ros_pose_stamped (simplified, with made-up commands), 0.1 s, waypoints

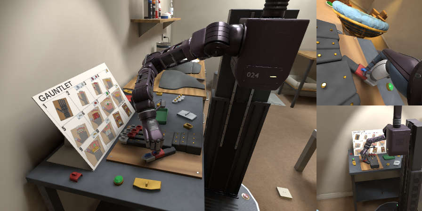R 295 -319 52, 2 2 -100, 78 62 3, 0, tips 13 30 105, 14 44 106, 5 38 54, -8 35 48, -18 35 44. Base. Camera 743 -207 478, -86 -21 -47, -25 97 2
pose: {position: {x: 0.2949, y: -0.3192, z: 0.0519}, orientation: {x: 0.434, y: 0.901, z: 0.014, w: 0.002}}
gripper: {position: 0.0000}
thumb: {thumb_x: 0.0131, thumb_y: 0.0298, thumb_z: 0.1047}
index: {index_x: 0.0138, index_y: 0.0437, index_z: 0.1056}
middle: {middle_x: 0.0054, middle_y: 0.0377, middle_z: 0.0545}
ring: {ring_x: -0.0083, ring_y: 0.0350, ring_z: 0.0481}
little: {little_x: -0.0183, little_y: 0.0347, little_z: 0.0439}
base: {forward: 0.0000, left: 0.0000, turn_left: 0.000}

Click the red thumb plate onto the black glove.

pose: {position: {x: 0.2957, y: -0.3189, z: 0.0510}, orientation: {x: 0.430, y: 0.903, z: 0.010, w: -0.003}}
gripper: {position: 0.0005}
thumb: {thumb_x: 0.0137, thumb_y: 0.0388, thumb_z: 0.1022}
index: {index_x: 0.0148, index_y: 0.0368, index_z: 0.1026}
middle: {middle_x: 0.0054, middle_y: 0.0367, middle_z: 0.0544}
ring: {ring_x: -0.0083, ring_y: 0.0360, ring_z: 0.0481}
little: {little_x: -0.0178, little_y: 0.0338, little_z: 0.0438}
base: {forward: 0.0001, left: 0.0000, turn_left: 0.000}
